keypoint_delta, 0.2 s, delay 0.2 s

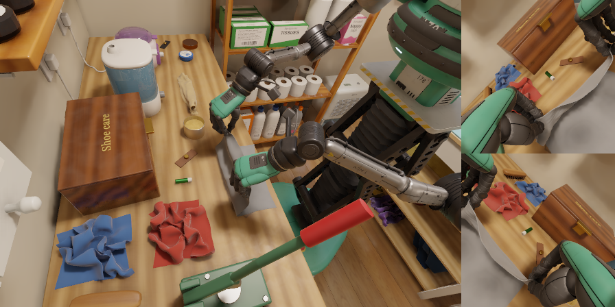R 32 515 501, 5 100 -1, -86 4 -51, 0, tips 16 35 124, 22 47 125, 8 47 125, -12 47 122, -28 49 109. L 89 515 319, 3 100 3, 100 -4 2, 0, tips 14 -47 123, 21 -56 127, 4 -53 126, -12 -47 122, -27 -49 109. Base. Camera 614, 7 78 63, 100 -10 0

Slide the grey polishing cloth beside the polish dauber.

R514503503491501500491500500t502525489i497485492m498492496l500501500 L513503503496501498487500498t502492497i499511496m501505498 B500500500
